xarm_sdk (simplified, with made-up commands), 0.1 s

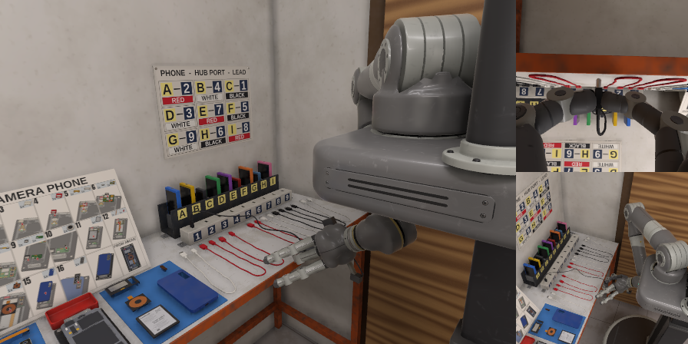R 365 -95 809, 85 -1 -53, 2 100 2, 2, tips 0 -17 157, 30 125 157, 0 8 159, -30 125 156. Base. Camera -108 535 1267, 68 -68 -27, -72 -70 -4
arm.set_servo_cartesian([365.1, -94.8, 808.9, 177.8, 58.1, 176.9])
arm.set_gripper_position(10)
arm.move_thumb(0.0, -17.4, 156.9)
arm.move_index(30.3, 124.6, 156.8)
arm.move_middle(0.0, 7.7, 159.3)
arm.move_ring(-30.3, 125.4, 156.2)
base.move(0.0, 0.0, 0.0)

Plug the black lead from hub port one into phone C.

arm.set_servo_cartesian([354.4, -95.2, 776.8, 177.8, 55.7, 176.9])
arm.set_gripper_position(0)
arm.move_thumb(0.0, -8.0, 152.3)
arm.move_index(30.3, 125.1, 156.2)
arm.move_middle(0.0, -8.4, 149.1)
arm.move_ring(-30.3, 125.4, 156.0)
